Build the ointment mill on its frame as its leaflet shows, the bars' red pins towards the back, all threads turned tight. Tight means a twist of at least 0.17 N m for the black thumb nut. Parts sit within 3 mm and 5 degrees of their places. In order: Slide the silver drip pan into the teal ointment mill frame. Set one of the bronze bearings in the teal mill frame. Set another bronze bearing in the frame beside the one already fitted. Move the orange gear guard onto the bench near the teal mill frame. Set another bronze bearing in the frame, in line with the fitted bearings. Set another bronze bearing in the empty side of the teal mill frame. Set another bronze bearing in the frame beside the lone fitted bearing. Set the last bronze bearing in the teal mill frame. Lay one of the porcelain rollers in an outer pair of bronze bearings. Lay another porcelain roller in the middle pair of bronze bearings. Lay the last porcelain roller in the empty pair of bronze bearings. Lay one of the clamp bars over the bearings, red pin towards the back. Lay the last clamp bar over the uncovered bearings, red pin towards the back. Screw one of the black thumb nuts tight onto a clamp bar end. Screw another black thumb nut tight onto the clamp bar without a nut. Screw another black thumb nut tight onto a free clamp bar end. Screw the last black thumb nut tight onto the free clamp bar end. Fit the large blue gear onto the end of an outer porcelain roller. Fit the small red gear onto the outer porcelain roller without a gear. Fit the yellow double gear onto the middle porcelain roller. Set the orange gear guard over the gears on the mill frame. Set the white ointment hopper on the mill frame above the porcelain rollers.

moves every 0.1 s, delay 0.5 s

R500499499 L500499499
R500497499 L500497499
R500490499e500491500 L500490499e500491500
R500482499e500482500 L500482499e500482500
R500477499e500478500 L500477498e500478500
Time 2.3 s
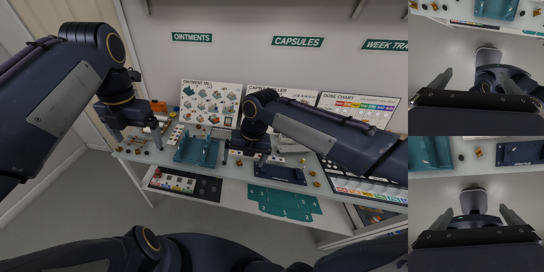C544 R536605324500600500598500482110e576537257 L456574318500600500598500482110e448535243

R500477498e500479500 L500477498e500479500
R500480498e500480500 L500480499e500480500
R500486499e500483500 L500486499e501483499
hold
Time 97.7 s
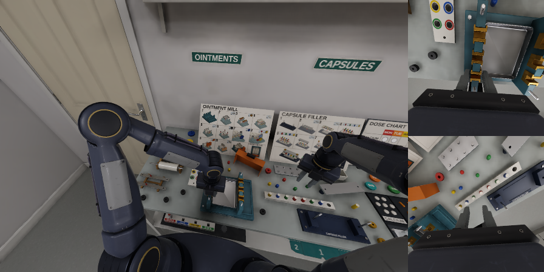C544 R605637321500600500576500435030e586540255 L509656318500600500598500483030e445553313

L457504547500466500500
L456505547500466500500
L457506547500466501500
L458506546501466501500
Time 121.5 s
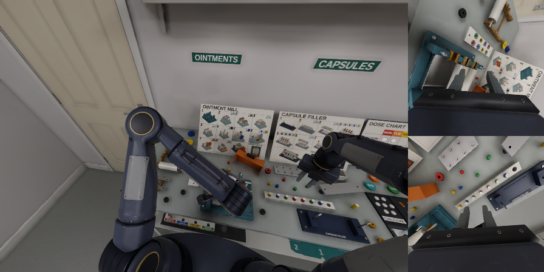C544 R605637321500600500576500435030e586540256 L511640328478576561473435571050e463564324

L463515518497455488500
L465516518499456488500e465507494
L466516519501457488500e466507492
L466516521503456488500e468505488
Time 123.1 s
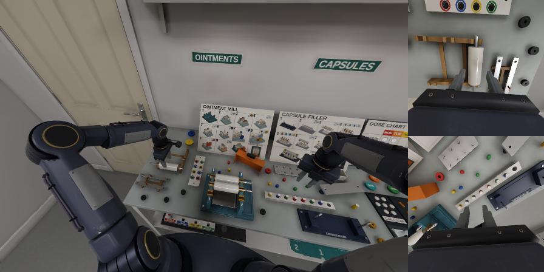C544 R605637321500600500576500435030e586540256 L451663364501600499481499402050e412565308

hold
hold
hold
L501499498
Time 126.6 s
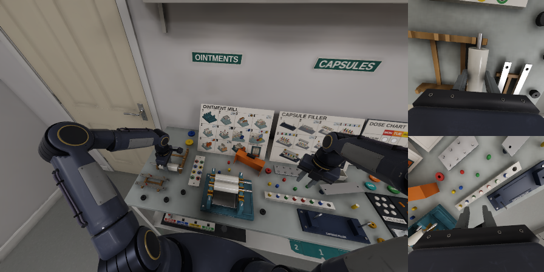C544 R605637321500600500576500435030e586540256 L451672364500600500481500402039e413568312

L517466485494521502500
L525478480492530504500
L531486475491539506500
L533491472491543508500
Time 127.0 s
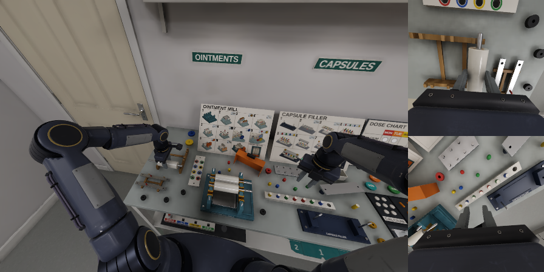C544 R605637321500600500576500435030e586540255 L452662363500600500479500402039e413564308

L533493473492543509500
L533493474494543510500e525507523
L533493475495543511500
L533493476497544512500
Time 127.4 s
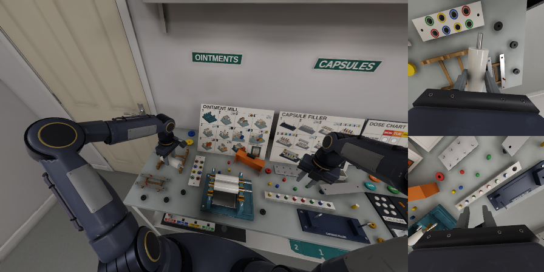C544 R605637321500600500576500435030e586540255 L462649355491599490438487422039e418560308

L534492477500544513500
L534492479502543512500
L535492480503543511500
L536492480505543511500e540501507
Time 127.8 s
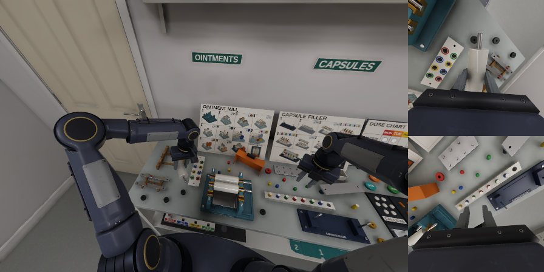C544 R605637321500600500576500435030e586540255 L476646344469595493408469478039e428562317

L537493479507542510500
L539494479509542508500
L540494479510543506500
L541495479511543505500e532499495
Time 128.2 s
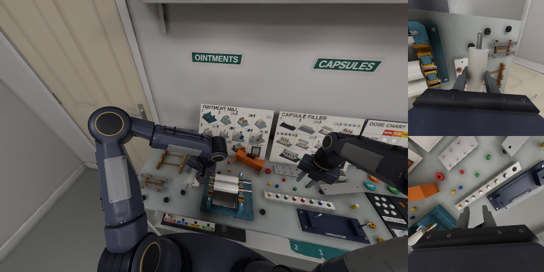C544 R605637321500600500576500435030e586540255 L490644335456588518418453532039e441562321

L541498478511543503500e528501496
L537505480510537501500e526504497
L529512483508529500500e525508500
L516519490505516500500
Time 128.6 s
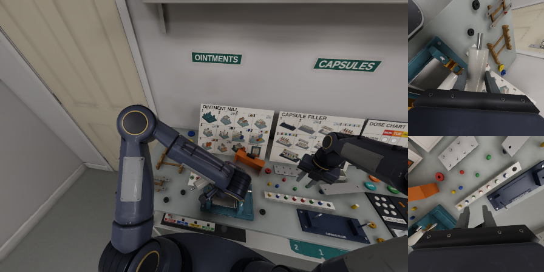C544 R605637321500600500576500435030e586540256 L509641326472576559467435569039e463560321

L504521497501505499500
L499513499
L497504499
hold
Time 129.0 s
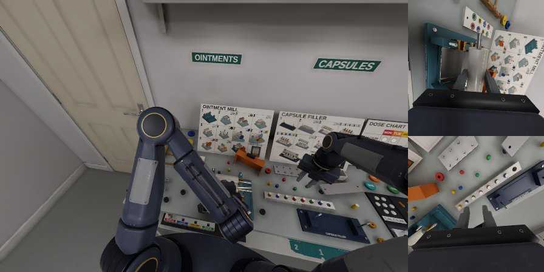C544 R605637321500600500576500435030e586540256 L524643318506566575505425566039e472561320

L498498499501500500500
hold
hold
hold
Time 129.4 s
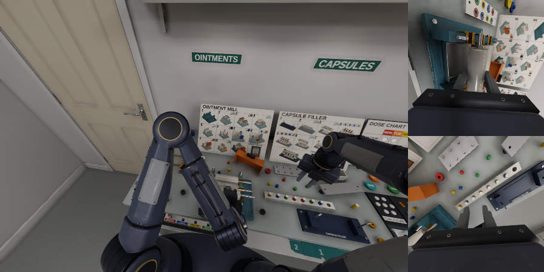C544 R605637321500600500576500435030e586540256 L527650317513565575511424564039e480566322

hold
hold
L498499500
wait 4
L498500497
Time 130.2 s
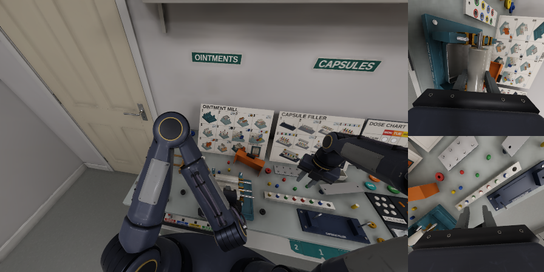C544 R605637321500600500576500435030e586540256 L527650317513564576511423563039e480566322

L498502497
L499503498
L499503499
L499504499
L499504499
L499504498
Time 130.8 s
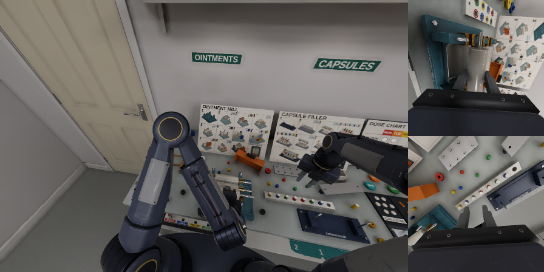C544 R605637321500600500576500435030e586540256 L527650317513564576511423563039e480566322

L499504498
L499504499
L498503499e502506504
L498503499
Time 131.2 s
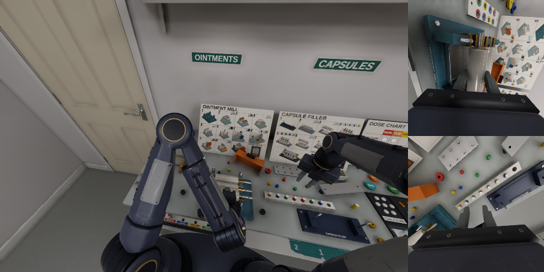C544 R605637321500600500576500435030e586540256 L527652317513564576511423563039e482567322

L499504499
L499504499
L499502499
L499501499
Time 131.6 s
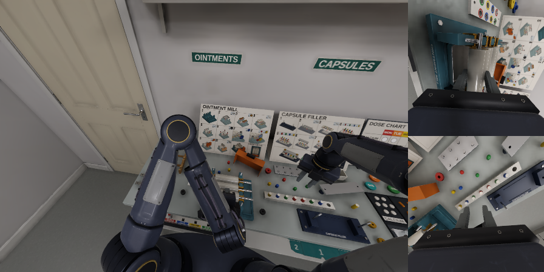C544 R605637321500600500576500435030e586540256 L527655316513564576511423563039e484569323

hold
hold
L499501499500500501510
L499501499500500501508
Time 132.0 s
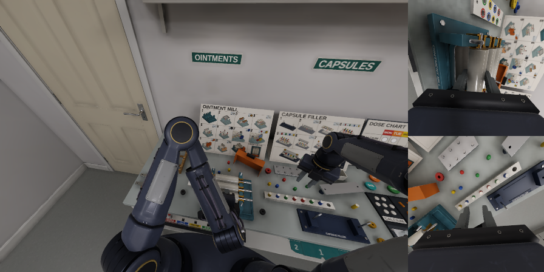C544 R605637321500600500576500435030e586540256 L526657317513564576511423563039e486572324

hold
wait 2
L498499499
hold
hold
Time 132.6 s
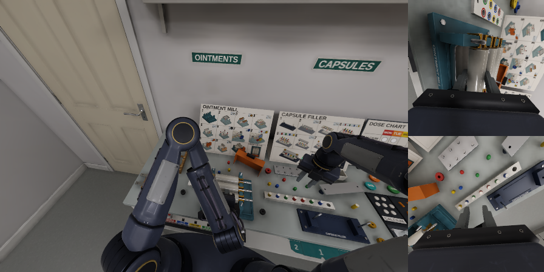C544 R605637321500600500576500435030e586540256 L527658317513564576511423563039e486572324

hold
L498494493
L496487487500501499500
L495475486500500499500
L492465489499496500468e481477489
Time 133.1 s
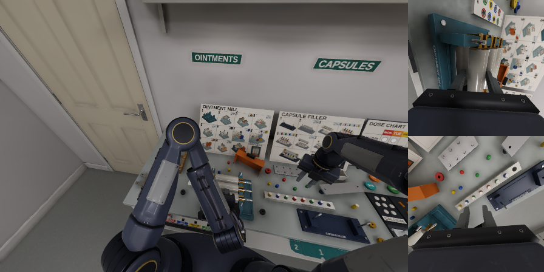C544 R605637321500600500576500435030e586540256 L526658317513564576511423563047e486572324

L482468496497482500500
L470477505494468500500e478477487
L463483507492460499500e475479488
L459487506492455497500e473488496
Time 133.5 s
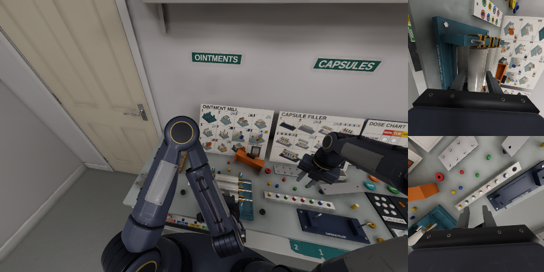C544 R605637321500600500576500435030e586540256 L525652313514564576511423563047e485567321

L459490506492454496500
L460491505493454496500
L461493503494455495500
L462495503495454493500
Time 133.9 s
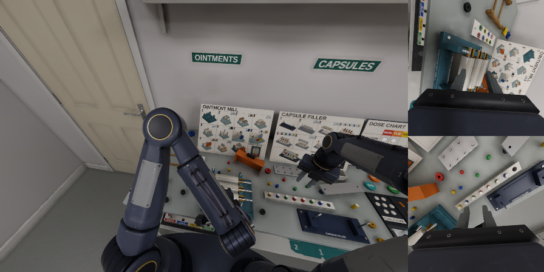C544 R605637321500600500576500435030e586540256 L514641313484570569483429568031e474557316

L465498503497455492500
L467501503498455492500e460497493
L467505504499455492500
L469508505500456492500
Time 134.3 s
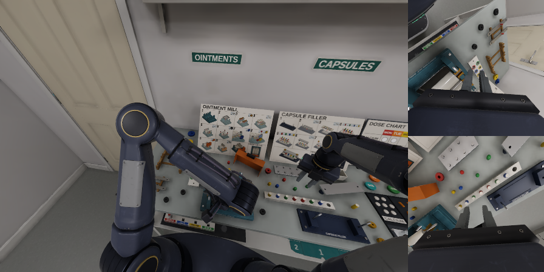C544 R605637321500600500576500435030e586540256 L499637315453578541441437551015e464555316

L470509505502455492500
L471510506504455493500
L471510507505455493500
L471510508506455494500
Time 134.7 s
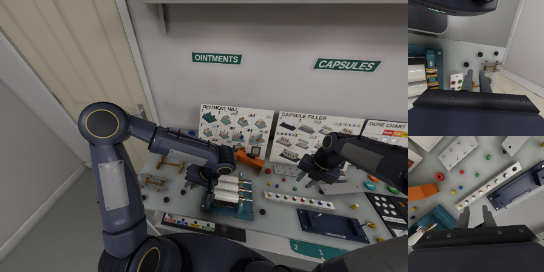C544 R605637321500600500576500435030e586540256 L483638318450586497414450494015e442553312

L471511509507455495500
L472511511508455496500
L471510511508456498500
L470510512508455500500
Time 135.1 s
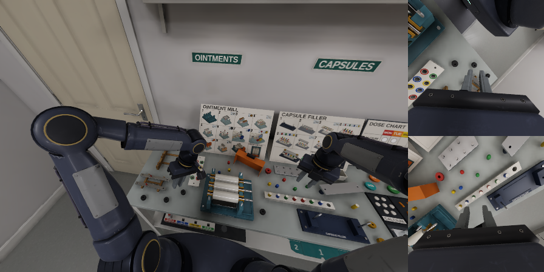C544 R605637321500600500576500435030e586540256 L471642320468591474429459442015e431550304

L470510513509455501500
L469510513509455502500
L468510512508455504500
L467510512507455505500
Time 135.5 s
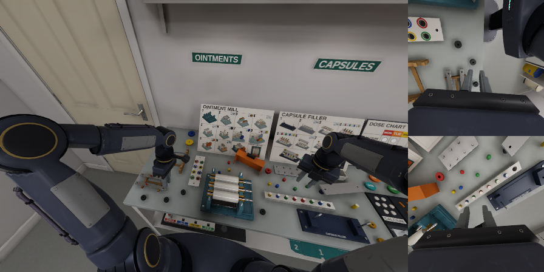C544 R605637321500600500576500435030e586540256 L457647326497596473490473404015e422546288

L467510513506455506500
L467511512505456507500
L472517509503463507500
L480523506502473505500
